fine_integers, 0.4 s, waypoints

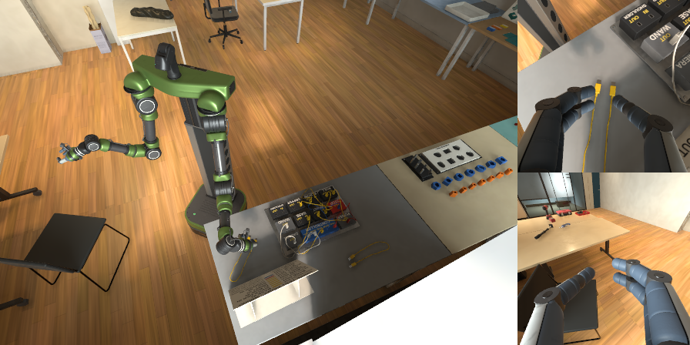R 464 -631 349, 16 -93 -34, -98 -19 8, 25, tips 0 -21 146, 12 20 147, -12 20 147. L 440 549 122, -58 -9 -81, -4 100 -8, 24, tips 0 21 146, 12 -20 146, -12 -20 147. Base. Camera 951 839 1520, -55 -24 -80, -38 92 -1
46355,-63056,34909,16475,-12743,10716,2454,0,-2130,14568,1151,2026,14660,-1152,2041,14651,43968,54864,12232,230,-25164,1214,2448,0,2136,14569,1151,-2020,14638,-1152,-2026,14666,0,0,0

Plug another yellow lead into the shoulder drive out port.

46344,-63046,34917,16474,-12732,10712,2457,0,-2205,14518,1152,2093,14641,-1151,2090,14685,41904,56134,11204,-3342,-21984,1458,2468,0,2215,14567,1151,-2035,14701,-1151,-2025,14621,-3,-4,-3
